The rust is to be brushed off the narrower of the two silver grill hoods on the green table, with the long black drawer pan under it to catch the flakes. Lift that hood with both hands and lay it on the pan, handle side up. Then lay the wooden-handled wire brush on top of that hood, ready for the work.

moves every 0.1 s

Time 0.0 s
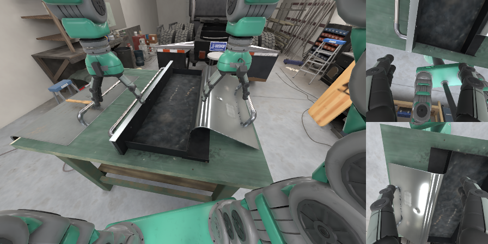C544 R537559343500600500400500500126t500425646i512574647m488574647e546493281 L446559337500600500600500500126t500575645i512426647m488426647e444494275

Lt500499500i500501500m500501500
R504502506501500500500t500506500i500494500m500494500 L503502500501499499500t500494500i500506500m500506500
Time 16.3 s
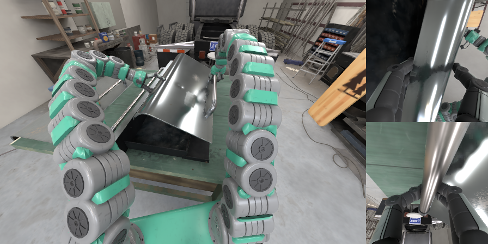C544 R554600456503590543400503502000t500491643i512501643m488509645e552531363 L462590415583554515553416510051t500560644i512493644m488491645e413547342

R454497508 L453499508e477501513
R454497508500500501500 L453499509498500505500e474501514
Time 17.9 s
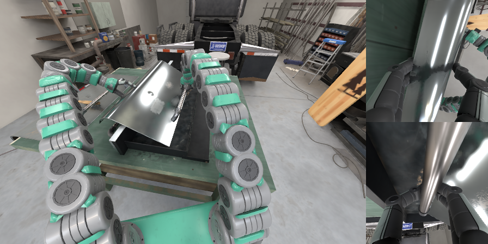C544 R506622465496590543400495501000t500491642i512500643m488508645e522548374 L416606424578560515560420510051t500560644i512493644m488490645e379565353

R501501498 L499503499
L500501499
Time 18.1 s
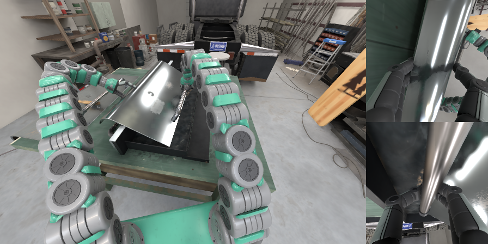C544 R506622465497590543400495501000t500492642i512500643m488508645e522547374 L416606424579560515559420510051t500560644i512493644m488491645e379565353

L500500500499499505500
hold
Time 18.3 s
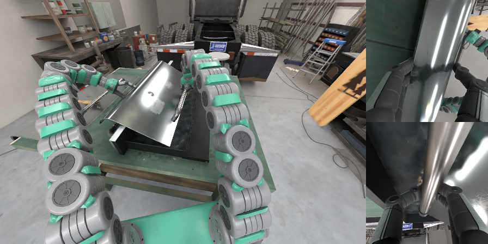C544 R507622465497590543400496501000t500492642i512500643m488507645e522548374 L416606424579560516559420510051t500560644i512493644m488491645e379564353

hold
Lt500509499i500491500m500493499
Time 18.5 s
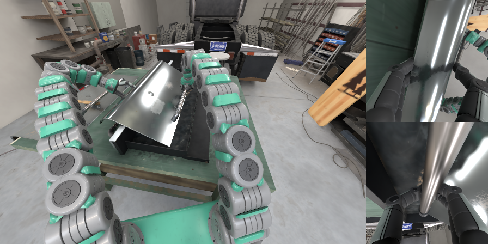C544 R507622465497590543400496501000t500493642i512500643m488507645e522548374 L416606424579560516559420510051t500560644i512493644m488491644e379564353

Lt500502502i500493499
Lt500504501i500493499
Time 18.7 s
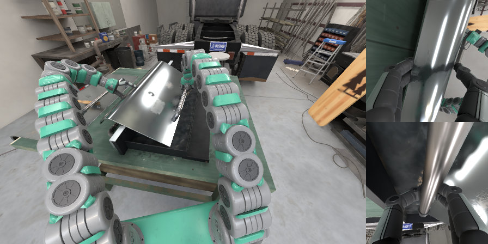C544 R507622465497590543400496501000t500493642i512499643m488506644e522548374 L416606424577561516561421510060t500564644i512488643m488486644e379563353

Ri500489495m500486494 Lt500503501i500492499m500493498
Rt500515492 Lt500507499i500490500m500493498
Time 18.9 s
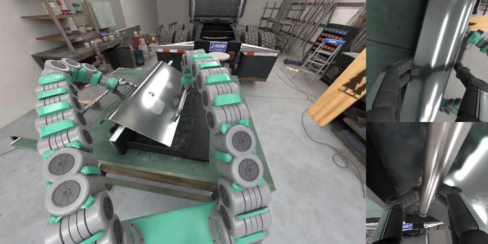C544 R507622465497590543400495501000t500492642i512499643m488505644e523548374 L416606424576563515562422511065t500566645i512484643m488483643e380563353

L500502500500501498500t500507499i500488501m500490500
Rt500516492 Lt500507499i500486502m500491502
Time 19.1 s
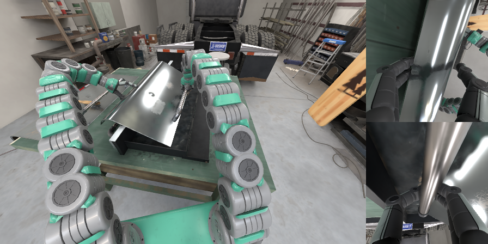C544 R507623465496590543400495501000t500492642i512498643m488504644e523547374 L416607424578561515560421510076t500571644i512477644m488478642e379564353

Lt500504500i500492502m500494503
Lt500502501i500498502m500497503
